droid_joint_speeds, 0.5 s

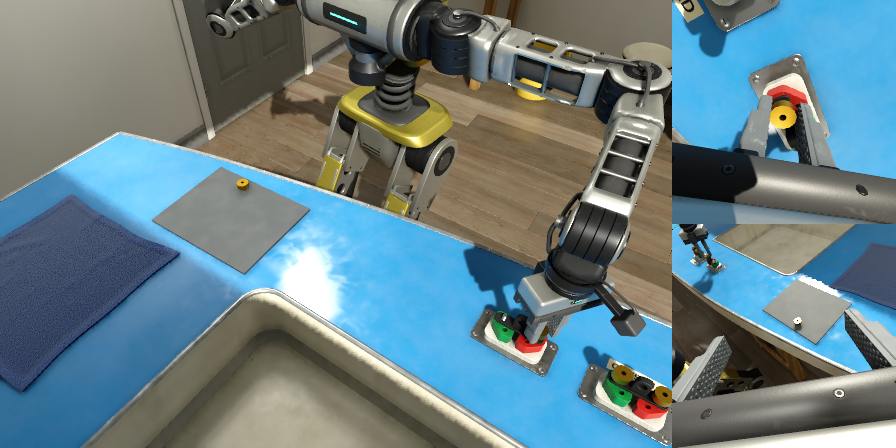R joints 8 57 58 138 -51 93 -3, 250 -246 323, 46 77 -44, 86 -50 2, 110. L joints 77 97 -83 85 -88 84 50, 309 600 60, 0 0 -100, 88 -47 0, 24. Torso joints 396. Base. Camera 784 671 688, -48 -51 -72, -71 70 -3

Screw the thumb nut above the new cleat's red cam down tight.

[-0.01, -0.01, 0.00, 0.01, -0.01, 0.00, -0.01, 0.00, 0.21, 0.02, -0.19, 0.02, -0.03, 0.01, 1.55, 0.64, 0.004, 0.000, 0.000, 0.000]
